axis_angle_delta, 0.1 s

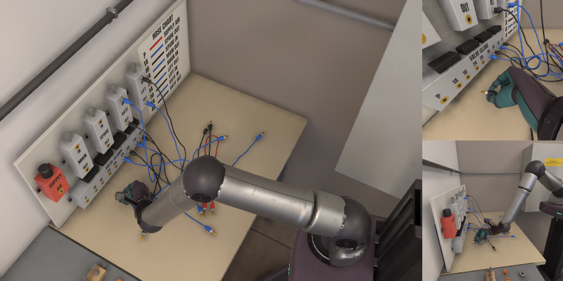R 710 -77 39, 70 1 -71, 1 -100 0, 1, tips 15 37 125, 16 60 125, 7 45 63, -10 43 56, -22 41 51. Base. Camera 245 507 1280, 16 -57 -80, -96 -27 0

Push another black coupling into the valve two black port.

position: -1.1 -2.4 -0.3; rotation: 0.04 0.33 -0.94 11.7; gripper: 0.0; thumb: 0.1 1.0 -0.3; index: 0.1 -1.0 -0.3; middle: 0.0 0.0 0.0; ring: 0.0 0.0 0.0; little: 0.0 0.0 0.1
